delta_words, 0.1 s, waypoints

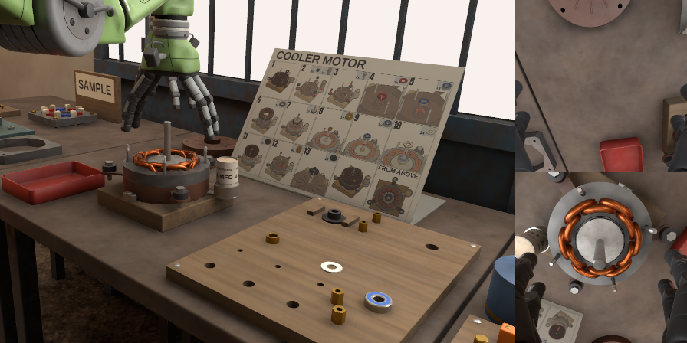R -140 186 825, 0 100 0, -98 0 18, 126, tips 19 -74 147, 18 74 147, -18 73 147, -18 -73 147. L -201 184 1080, 0 100 0, 65 0 -76, 126, tips 19 87 139, 18 -86 139, -18 -86 139, -18 86 139. Base. Camera 307, 2 30 95, 100 -6 0

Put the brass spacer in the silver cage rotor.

R up 2 tipaway 0t500505500i500498500m500498500r500502500 L right 0 tipaway 0 close 1t500501499i500500500m500500500r500500500 B500500500
